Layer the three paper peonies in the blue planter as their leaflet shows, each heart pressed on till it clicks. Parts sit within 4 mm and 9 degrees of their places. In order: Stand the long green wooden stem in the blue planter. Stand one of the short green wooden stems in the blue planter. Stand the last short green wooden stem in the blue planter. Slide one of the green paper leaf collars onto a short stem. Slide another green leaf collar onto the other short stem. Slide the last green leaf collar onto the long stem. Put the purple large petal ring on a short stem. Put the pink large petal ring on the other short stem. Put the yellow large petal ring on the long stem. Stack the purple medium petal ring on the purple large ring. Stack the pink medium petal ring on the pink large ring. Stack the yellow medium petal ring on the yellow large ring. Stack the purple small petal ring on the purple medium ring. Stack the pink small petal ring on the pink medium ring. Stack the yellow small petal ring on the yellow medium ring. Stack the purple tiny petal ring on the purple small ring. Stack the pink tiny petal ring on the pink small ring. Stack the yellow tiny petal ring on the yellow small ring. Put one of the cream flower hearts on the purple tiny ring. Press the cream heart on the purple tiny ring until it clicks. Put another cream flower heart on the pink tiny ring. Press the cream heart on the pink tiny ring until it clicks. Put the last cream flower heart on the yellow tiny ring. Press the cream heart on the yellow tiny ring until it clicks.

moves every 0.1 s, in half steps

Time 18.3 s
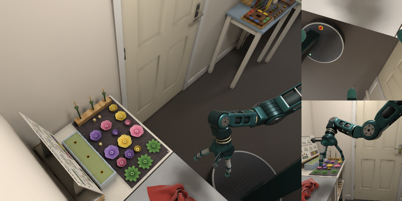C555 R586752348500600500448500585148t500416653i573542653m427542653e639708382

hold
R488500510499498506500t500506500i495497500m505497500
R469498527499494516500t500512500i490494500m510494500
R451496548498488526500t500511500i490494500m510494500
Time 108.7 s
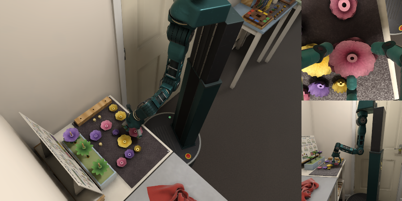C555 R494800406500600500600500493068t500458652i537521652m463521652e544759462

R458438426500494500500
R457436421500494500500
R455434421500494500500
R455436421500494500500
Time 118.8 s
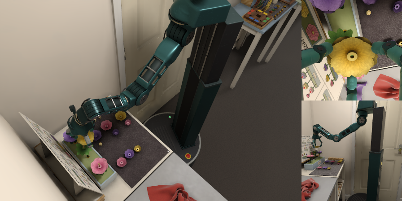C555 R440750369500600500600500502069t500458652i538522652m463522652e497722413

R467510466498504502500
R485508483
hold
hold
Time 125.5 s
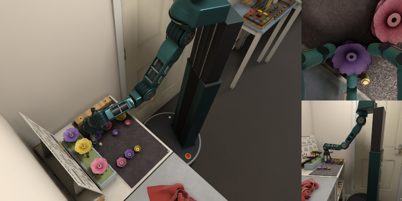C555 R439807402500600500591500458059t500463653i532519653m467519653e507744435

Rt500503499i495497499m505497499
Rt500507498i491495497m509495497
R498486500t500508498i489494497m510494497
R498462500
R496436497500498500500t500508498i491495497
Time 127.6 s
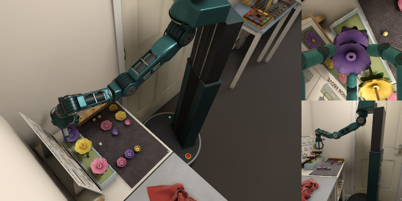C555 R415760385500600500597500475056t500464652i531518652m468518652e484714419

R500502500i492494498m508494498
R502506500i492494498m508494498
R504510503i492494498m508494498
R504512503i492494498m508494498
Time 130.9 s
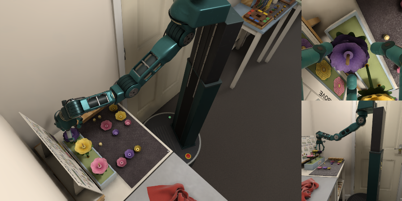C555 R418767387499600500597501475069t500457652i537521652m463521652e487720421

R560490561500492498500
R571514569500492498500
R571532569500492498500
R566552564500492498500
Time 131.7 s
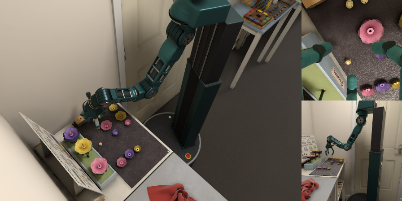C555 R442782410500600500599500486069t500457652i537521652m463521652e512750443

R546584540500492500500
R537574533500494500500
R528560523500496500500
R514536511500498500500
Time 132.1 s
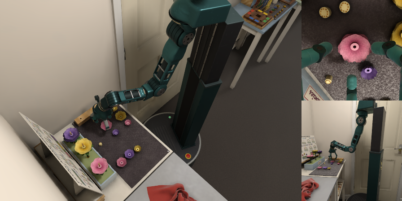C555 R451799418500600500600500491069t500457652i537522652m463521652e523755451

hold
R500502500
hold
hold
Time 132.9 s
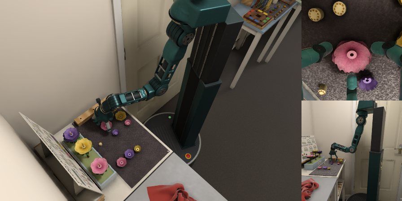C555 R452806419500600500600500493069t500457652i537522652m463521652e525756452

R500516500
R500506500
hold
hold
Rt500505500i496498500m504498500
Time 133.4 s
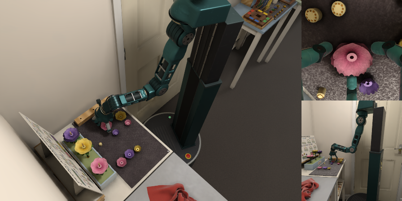C555 R452807419500600500600500492069t500457652i537521652m463521652e525756452

hold
Rt500505500i496498500m504498500
Rt500505500i496498500m504498500
Rt500504500i496498500m504498500
Rt500501500i499499500m502499500
Rt500504499i494497499m506497499
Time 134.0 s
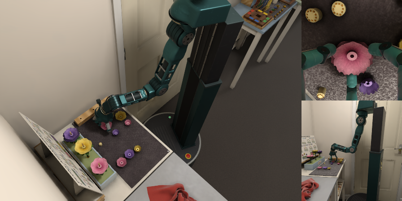C555 R452807419500600500600500492059t500463653i533519653m467519653e525756452

Rt500508498i490494497m510494497
R501488496
R502464490
R505442472500498500500t500507498
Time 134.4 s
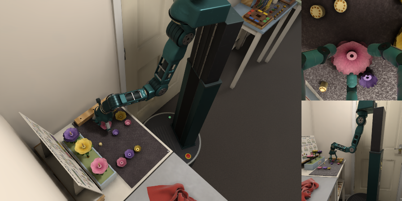C555 R452802417500600500600500493056t500464653i532518652m469518652e525756452

R512434445500496500500
R517432424500494500500
R521434414500494500500
R522436410500494498500
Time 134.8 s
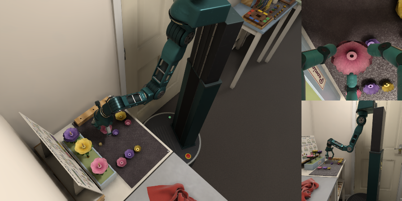C555 R456788401499600500600501497056t500464652i532518652m469518652e521753444

R520438410500494498500
R520438410500494498500
R519440412500494500500
R520440410500494500500
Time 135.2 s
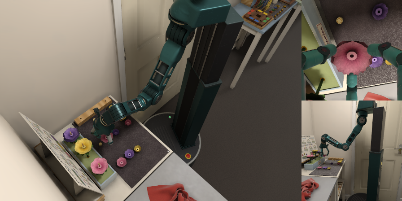C555 R460775382500600500600500501056t500464652i532518652m469518652e516747430

R518440410498494500500
R514440407498494500500
R510444406500494498500
R502448407500494498500
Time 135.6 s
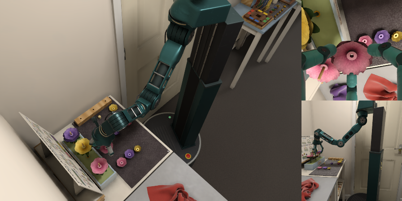C555 R463763362501600501600499506056t500464652i532518652m469518652e513736415

R486456404498494500500
R472472414498494502500
R464496437498494502500
R468510462
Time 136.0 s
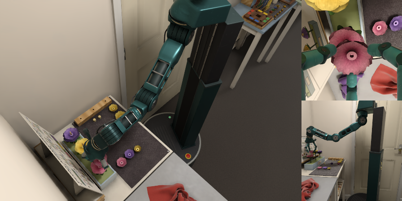C555 R457759346500600500600500510056t500464652i532518652m469518652e508720403

R480510486
R492504499498500500500
hold
hold
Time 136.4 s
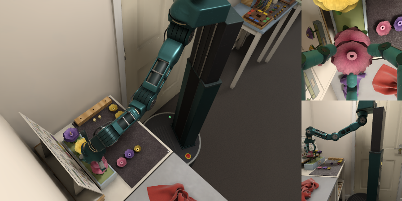C555 R455760346501600500600499510056t500464652i532518652m469518652e506718402

R502504498
R503508496
R502510498
R500510500
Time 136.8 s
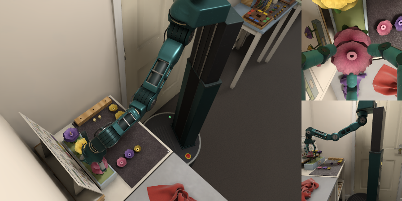C555 R456761345501600500600499510056t500464652i532518652m469518652e507718402

hold
R500502500
hold
hold
R500518500
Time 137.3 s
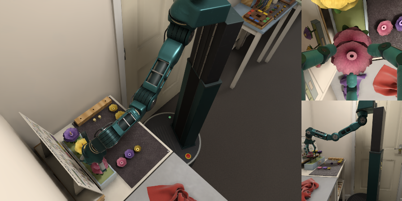C555 R456762345500600499600500510056t500464652i532518652m469518652e507718402

R500534502
R500540502i492494498m508494498
R498534502i492494498m508494498
R500520500i492494498m508494498
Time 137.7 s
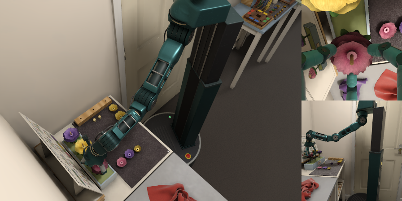C555 R456770345501600500600499510056t500464652i532518652m469518652e507720403

R500506500i492494498m508494498
R500500500500500502500i492494498m508494498
Ri492494498m508494498
Ri492494498m508494498
Rt500505498i494495498m506496498
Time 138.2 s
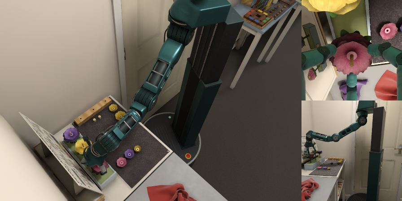C555 R456770345500600500600500510056t500464652i532518652m469518652e507720403

Rt500502499i498498499m502498499
R500498500t500499500i501500500m499500500
Rt500499500i501501500m499501500
Rt500498500i502501500m498501500
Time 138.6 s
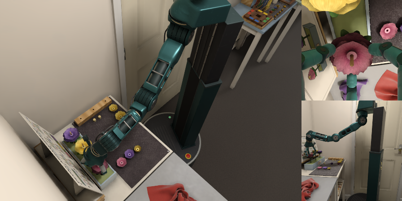C555 R456770345500600500600500510059t500462652i533519652m467519653e507720403

Rt500498500i502501500m498501500
Rt500496500i503502500m497502500
hold
hold
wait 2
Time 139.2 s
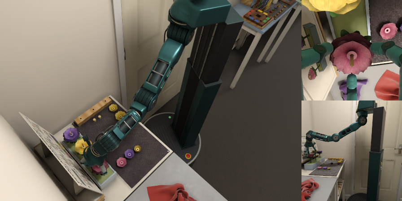C555 R456770345500600500600500510067t500458652i536521652m464521653e507720403

hold
R505474505t500499500i501501500m499501500
R512452514500502500500
R531462542500506500500t500499500
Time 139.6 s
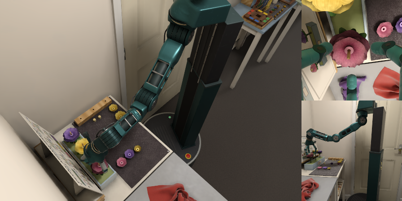C555 R457765346500600499600500509069t500458652i537521652m463521653e508721404

R546492573502508498500
R542518595502508498500
R527534600502508498500
R516544604500508498500
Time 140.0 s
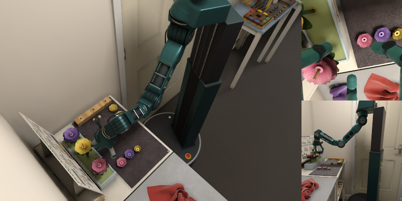C555 R465768367500600500600500503069t500457652i537522652m463521653e514737416

R513546602500508498500
R513548602502508498500
R511548601502508500500
R509546601502508500500
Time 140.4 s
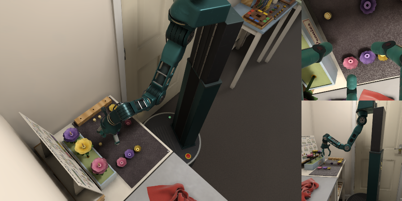C555 R467777386500600499600500498069t500457652i537522652m463521653e521749432

R509546601502508500500
R509548601502508498500
R509546599500508498500
R507546599500508500500
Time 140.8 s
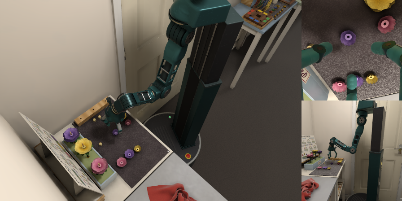C555 R469786407501600500600499492069t500457652i537522652m463521653e529756448

R507548601502508500500
R508546597502508500500
R506544592502508500500
R507542578500508500500
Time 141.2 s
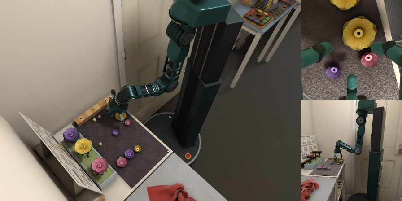C555 R471797430501600500599499485069t500457652i537522652m463521653e540759461

R504534558
R501520531
hold
hold
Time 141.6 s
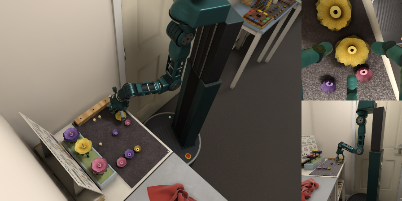C555 R471801436501600500599499484069t500457652i537522652m463521653e544759464

R500500500
R500502500
R502514500502502502500
R502528500
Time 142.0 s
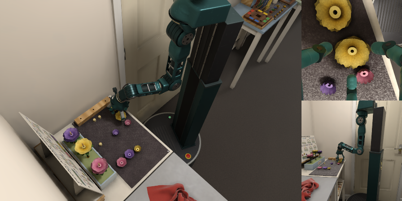C555 R472803436500600501599500483069t500457652i537522652m463521653e545759464

R502532500
R500526500
R500516500
R500506500
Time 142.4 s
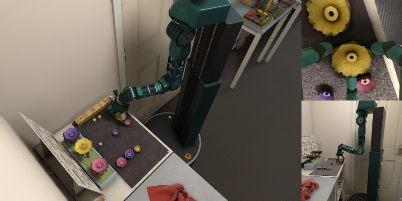C555 R472808436500600501599500483069t500457652i537522652m463521653e546759465

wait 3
Rt500502500i498499500m502499500
Rt500505500i496498500m504497500
hold
Rt500505500i496498500m504497500
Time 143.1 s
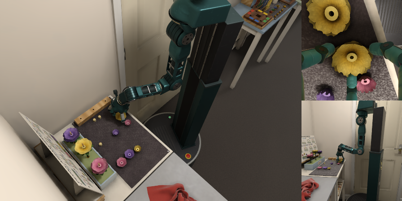C555 R472808436500600501599500483061t500462652i534520652m466519653e546759465

Rt500505500i496498500m504497500
Rt500501500i496498500m501500500
Rt500502499i496498499m504498499
Rt500506498i492496497m509495497
R498496498t500508498i490495497m511494497
R495478493
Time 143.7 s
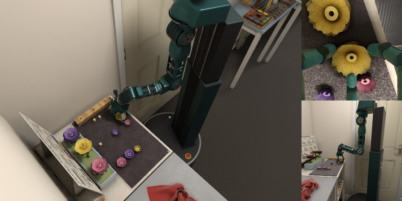C555 R472807435500600501599500483057t500464652i532518652m468518652e546759465

R491454482
R480440462500498500500
R470434442
R463432431500498500500
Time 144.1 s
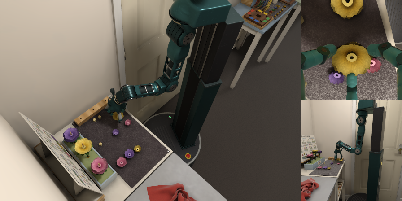C555 R468796428499600500599501484056t500464652i532518652m468518652e538759460

R464432429500498498500
R464430429500496498500
R464428429
R464430427500498500500
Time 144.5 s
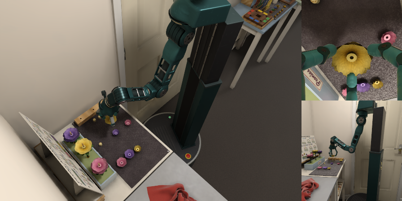C555 R460781413500600501599500486056t500464652i532518652m468518652e523754447

R464432427500498500500
R464432427500496500500
R464432429
R462432426498498500500
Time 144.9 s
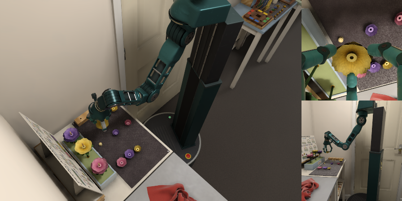C555 R453768399500600501599500488056t500464652i532518652m468518652e510745432

R462434426498496500500
R462436424
R461440422500498502500
R458450418500498502500
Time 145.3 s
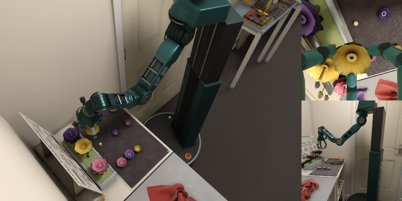C555 R444753381500600501599500490056t500464652i532518652m468518652e500731419

R458466418
R464490429498498502500
R473508447498498502500
R484512473
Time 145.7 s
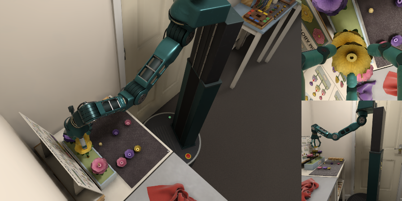C555 R437749367500600501600500491056t500464652i532518652m468518652e495717410

hold
R500502500
hold
hold
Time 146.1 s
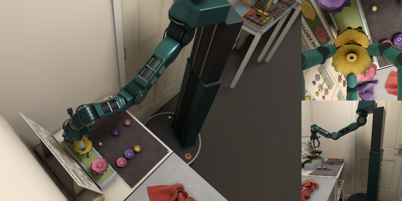C555 R435750365499600500600501491056t500464652i532518652m468518652e495716409

R502504502
R502508502
R502510502
R500510502
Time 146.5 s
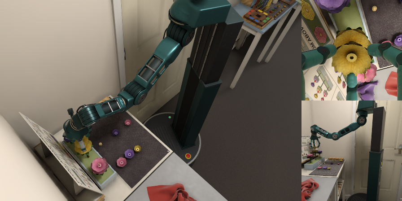C555 R436752365499600500600501491056t500464652i532518652m468518652e495717410

hold
R500502500
hold
hold
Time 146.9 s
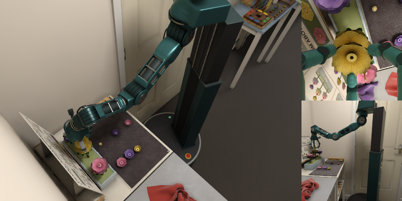C555 R436753365499600500600501491056t500464652i532518652m468518652e495717410

R500516500
R500534500i492496498m509493497
R500540500
R498534500
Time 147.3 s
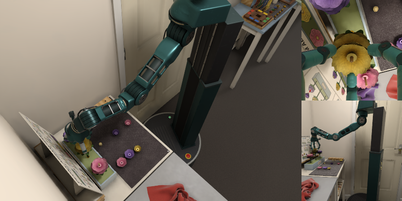C555 R436758365499600500600501491056t500464652i532518652m468518652e496719411

R500522502
hold
Ri491496498m509493497
Ri491496498m509493497
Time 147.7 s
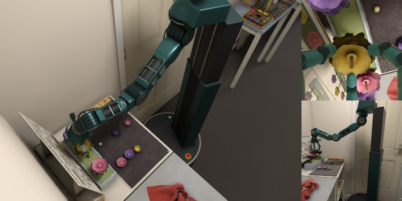C555 R436761366499600500600501491056t500464652i532518652m468518652e496720411

Rt500505499i494497499m507495498
Rt500502500i498499500m502498500
Rt500499500i501500500m499500500
Rt500499500m499501500
Rt500498500i501501500m499501500
